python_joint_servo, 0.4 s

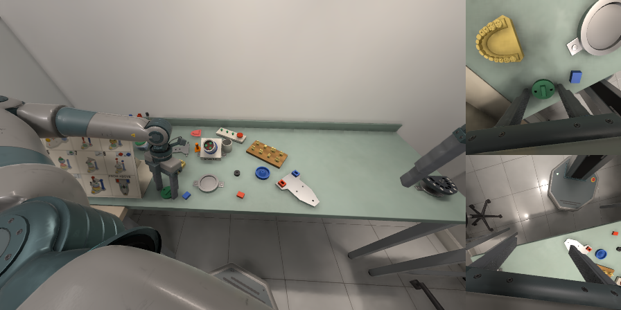R joints 149 50 -129 124 -56 81 -121, 439 -281 299, 0 0 -100, 0 100 0, 128. L joints 101 81 -121 137 -91 85 52, 300 407 15, -27 1 -96, -5 -100 0, 70. Torso joints 658. Base. Head 25 47. Camera 125 34 564, 62 29 -73, 43 -90 0
right.servo_j([2.595, 0.881, -2.252, 2.171, -0.976, 1.415, -2.119])
right.gripper.move(0.128)
left.servo_j([1.770, 1.415, -2.109, 2.394, -1.583, 1.483, 0.909])
left.gripper.move(0.070)
torso.move(0.658)
base.move(0.000, 0.000, 0.000)
head.move(0.442, 0.817)

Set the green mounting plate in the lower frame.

left.servo_j([1.774, 1.421, -2.104, 2.401, -1.579, 1.491, 0.910])
